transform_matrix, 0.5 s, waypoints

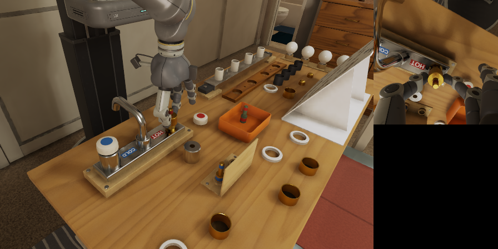R 554 -147 80, 0 0 -100, -40 92 0, 29, tips 0 -28 175, 30 102 174, 0 25 177, -30 101 174. Base. Camera 956 -540 468, -53 61 -60, 73 68 4
matrix: -0.916 -0.401 -0.001 0.554 -0.401 0.916 0.001 -0.147 0.000 0.001 -1.000 0.080; gripper: 0.029; thumb: 0.000 -0.028 0.175; index: 0.030 0.102 0.174; middle: 0.000 0.025 0.177; ring: -0.030 0.101 0.174
base: 0.000 0.000 0.000

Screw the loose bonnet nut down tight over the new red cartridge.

matrix: -0.843 0.538 -0.001 0.554 0.538 0.843 0.001 -0.148 0.001 0.000 -1.000 0.081; gripper: 0.014; thumb: 0.000 -0.006 0.167; index: 0.030 0.094 0.176; middle: 0.000 -0.009 0.162; ring: -0.030 0.094 0.176
